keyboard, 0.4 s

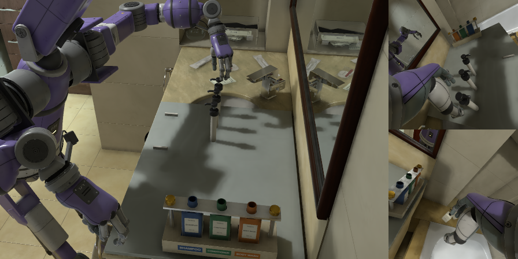R -182 645 515, 0 100 1, 91 0 -42, 50, tips 15 14 124, 24 79 125, 6 79 125, -10 40 66. L 90 717 1304, 0 100 0, -37 0 93, 66, tips 15 -7 125, 24 -87 125, 6 -87 125, -10 -40 66. Base. Camera 921, 0 60 80, 100 0 0

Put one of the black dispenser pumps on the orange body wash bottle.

R> x1 L> f23 x8 thumb 0 -4 0 index 0 5 0 middle 0 5 0
